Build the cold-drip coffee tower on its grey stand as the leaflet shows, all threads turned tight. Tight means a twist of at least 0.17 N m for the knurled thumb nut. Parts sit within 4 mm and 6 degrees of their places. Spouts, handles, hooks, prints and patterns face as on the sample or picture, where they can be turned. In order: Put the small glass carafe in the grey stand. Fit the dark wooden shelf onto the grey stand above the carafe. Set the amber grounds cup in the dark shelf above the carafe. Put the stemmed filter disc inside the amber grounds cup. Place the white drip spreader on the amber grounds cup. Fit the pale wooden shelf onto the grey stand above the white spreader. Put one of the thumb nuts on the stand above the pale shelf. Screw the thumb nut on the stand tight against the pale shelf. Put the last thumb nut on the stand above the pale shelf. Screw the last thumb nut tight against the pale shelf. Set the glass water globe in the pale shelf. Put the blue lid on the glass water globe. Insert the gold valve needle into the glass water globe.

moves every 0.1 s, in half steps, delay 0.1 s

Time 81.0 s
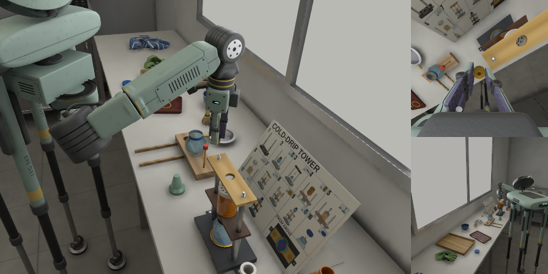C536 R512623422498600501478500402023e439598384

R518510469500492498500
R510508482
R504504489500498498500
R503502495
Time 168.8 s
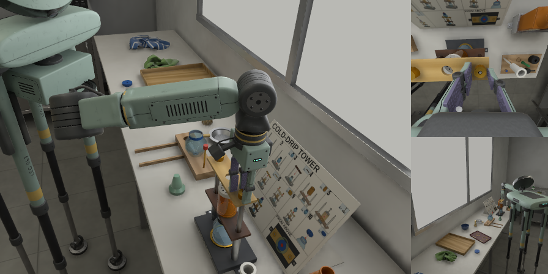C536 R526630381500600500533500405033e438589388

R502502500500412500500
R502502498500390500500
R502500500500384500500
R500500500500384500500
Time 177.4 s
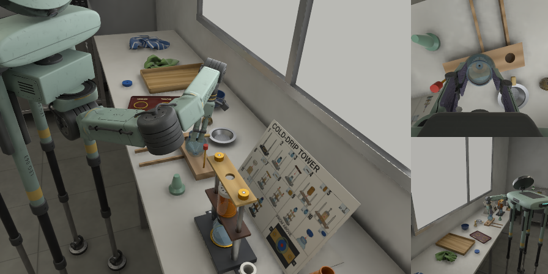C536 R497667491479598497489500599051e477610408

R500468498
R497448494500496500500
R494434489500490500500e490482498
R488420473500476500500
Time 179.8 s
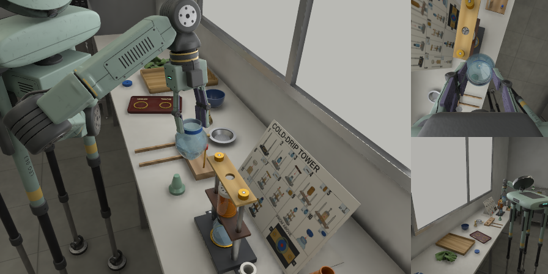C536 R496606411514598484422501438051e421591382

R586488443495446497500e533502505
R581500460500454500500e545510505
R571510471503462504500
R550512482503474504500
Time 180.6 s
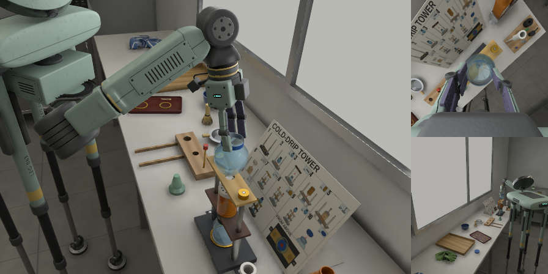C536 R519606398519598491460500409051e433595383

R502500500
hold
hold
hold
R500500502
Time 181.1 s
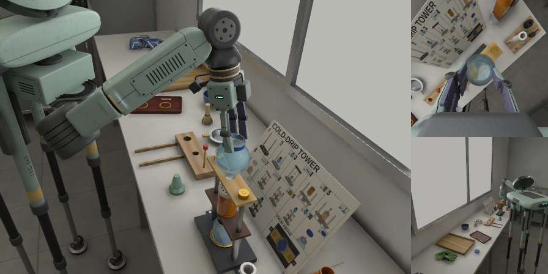C536 R520606398519598491460500408051e434595383

R500502502
R500506502
R498510500
R498512500
R500510500
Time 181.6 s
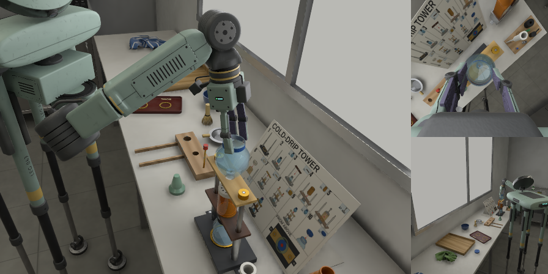C536 R520608398519598491460500408051e434596382

R500510500
R500510500
R500510500
R500510500
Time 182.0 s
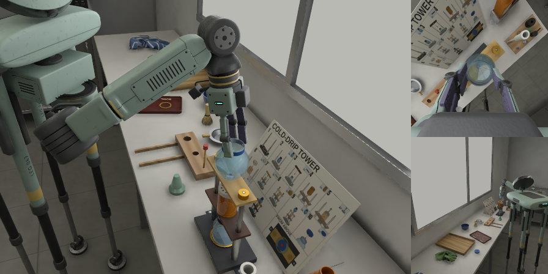C536 R520611398519598491460500408051e433597381

hold
hold
R500502500500500502513
hold
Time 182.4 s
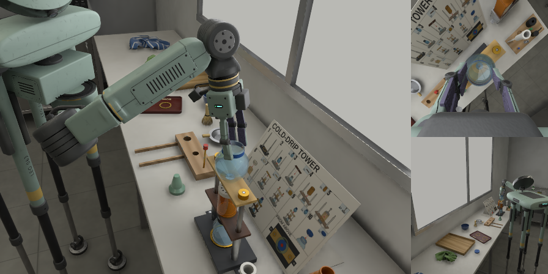C536 R520612398520598491460500408051e433598381

hold
hold
hold
hold
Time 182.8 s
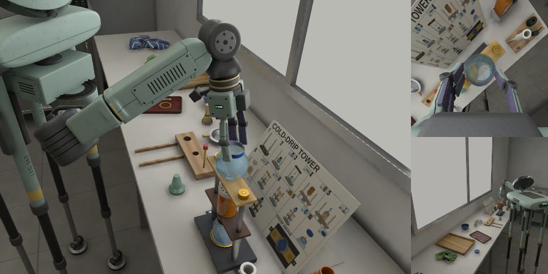C536 R520612398519598492460500408064e433598381

R500496500
R500482500
R499466504500498500505
R493450521500496500500
R486446543500492500500
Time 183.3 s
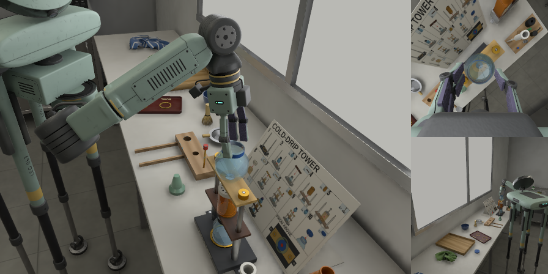C536 R520608398519598492460500408065e434596382

R476462572500486502500
R467486594503482504500
R463508607503480506500
R464518609503480506500
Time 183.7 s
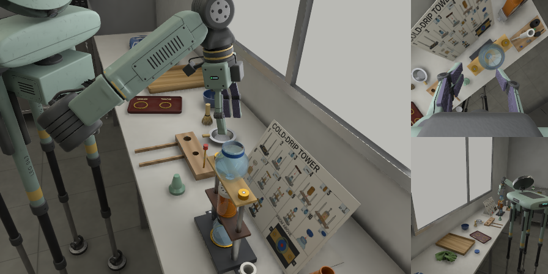C536 R514601414518598494470500405069e435591385

R465524606501480508500
R464528609501480508500
R463530607503482510500
R463532607504482512500
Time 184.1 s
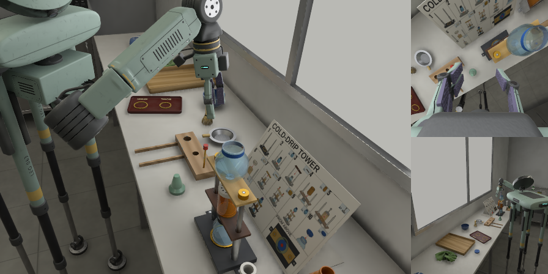C536 R508605434515599496482499402069e438591387

R463532607504482512500
R463532607502480512500e537488529
R463530603502482512500
R461532607502482512500
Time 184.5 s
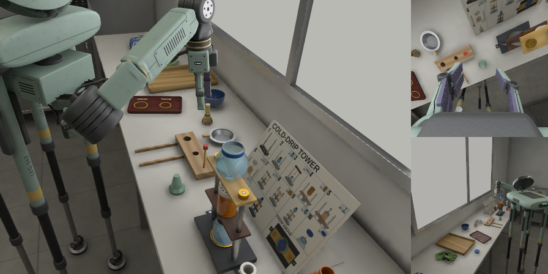C536 R500612456508600499495499400069e446590392

R461532607502482512500
R461530603501482510500e561502545
R458530601501482508500e570512550
R457532602501482506500e567512557
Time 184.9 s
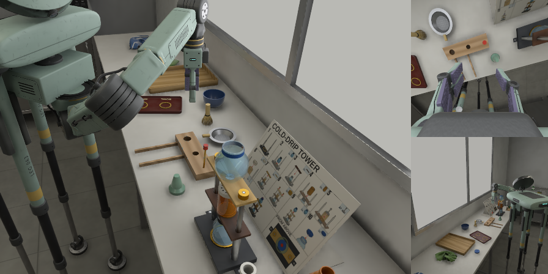C536 R491619480499600499510499401069e460588404

R456532600501482504500e570520562
R452532600502482502500e565514569
R450530598502482500500e564516573
R448530599502482498500e561518582
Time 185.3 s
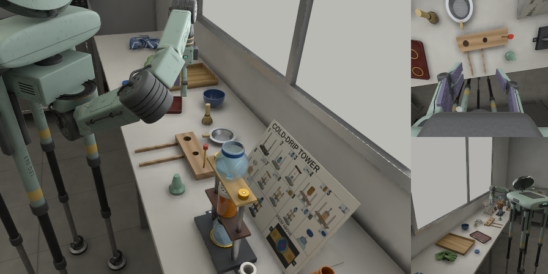C536 R482625498497600499521499402069e470590414

R446530599503482495500e551514587
R448532597503484495500e550520594
R445530595503484495500e541514597
R446530597503482495500e529506599
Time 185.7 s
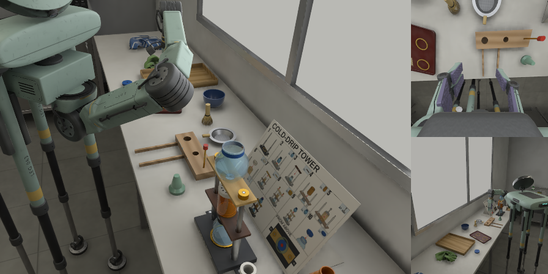C536 R471631519500600499533499406069e482593432

R445530595505482493500e528518605
R445530595505482493500e522520608
R444532597505482493500
R444530597505482493500e502512609
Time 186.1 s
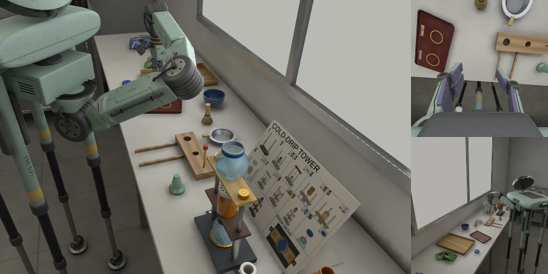C536 R460637539504600501545499411069e488596455

R443528595505482493500e501528613
R445530595505482495500e492526608
R446532597507482495500
R446532597507482495500
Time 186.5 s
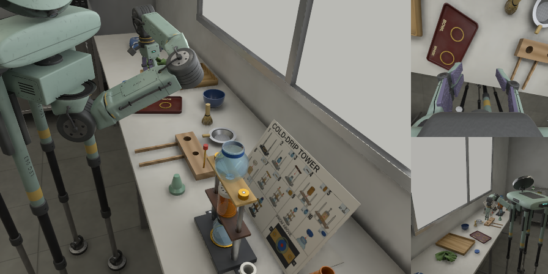C536 R448644558508600504556499417069e487599478

R446530597507482493500
R447530595507484493500
R446530597507482495500
R448530597507482495500
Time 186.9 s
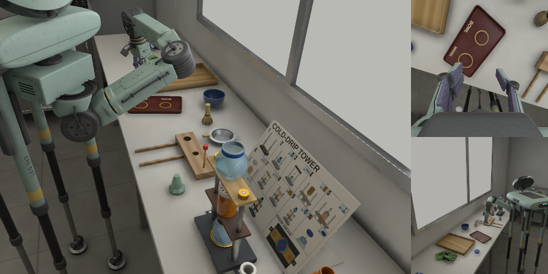C536 R435651581512599510567499426069e477602503

R448532597507482495500
R445532595507482495500
R448532597509482495500
R448534597509482495500
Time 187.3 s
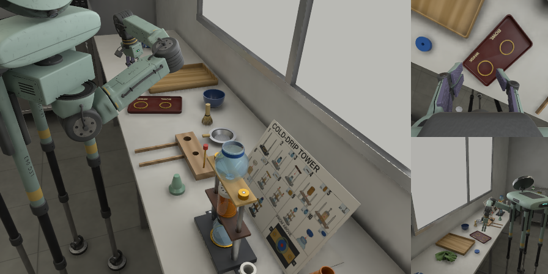C536 R424657598513598514575499434069e469605516

R450536596510482497500
R447538595510482497500
R451542592509482495500
R451546592509482495500
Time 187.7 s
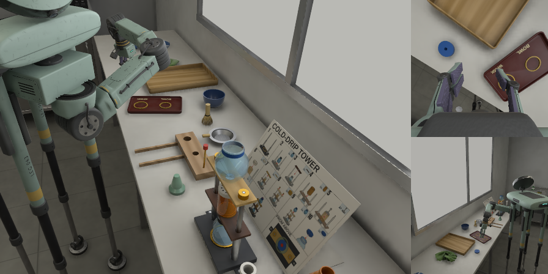C536 R411666620514597522584500446069e451612534

R454550588510484497500
R459550579510484497500
R469546565508486497500
R479538550508490497500
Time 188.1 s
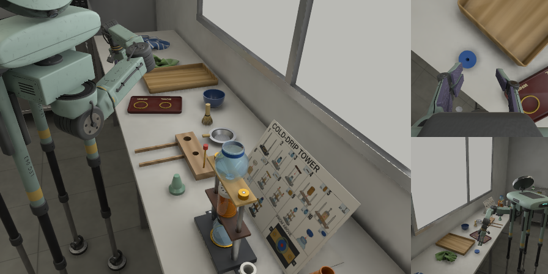C536 R402675635514595527589500455069e440618541

R491522532506494499500
R497514519504496499500
R501506510
R503502504
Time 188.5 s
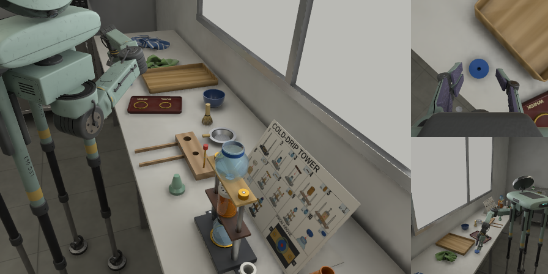C536 R398681643514594531591500460069e433623544

hold
hold
hold
hold
R500516502
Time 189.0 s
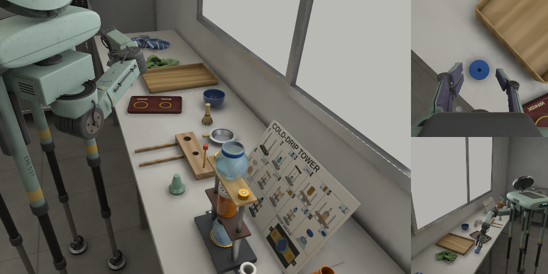C536 R398681643514594531592500460069e433623544

R500530502
R500542502
R500538502
R500530500
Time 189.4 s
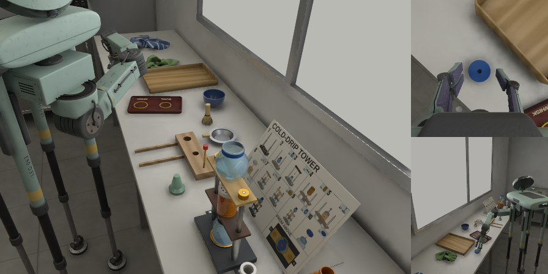C536 R398686644514594531592500460069e433626545

R500522500500498500479
R500512500
R502506500
hold
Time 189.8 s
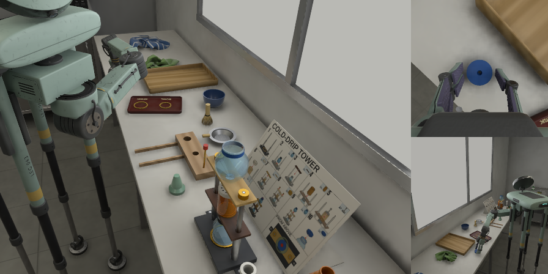C536 R398691644513594531592500460063e433628545

hold
hold
hold
R500500500500500500494
